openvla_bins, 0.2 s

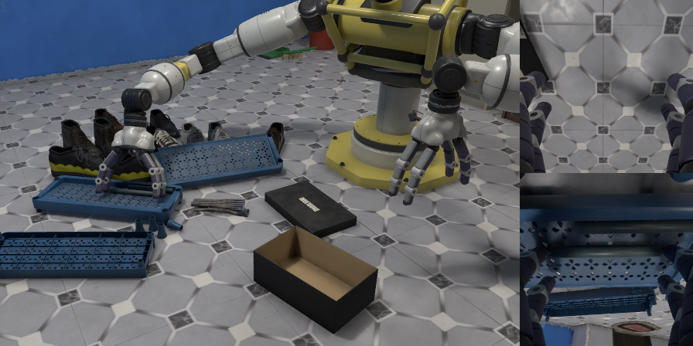R -483 63 1906, -8 100 4, 98 8 -16, 196, tips 29 -111 235, 29 110 235, -29 110 235, -29 -110 235. L 507 32 1518, 1 88 47, 86 -24 44, 202, tips 29 117 235, 29 -117 235, -29 -117 235, -29 117 235. Camera 1022, 0 -88 -47

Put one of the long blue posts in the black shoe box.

128 128 128 128 128 128 222 128 139 128 128 119 129 128 119 129 128 137 129 128 128 128 128 128 128 255 128 128 128 128 128 128 128 128 128 128 128 128
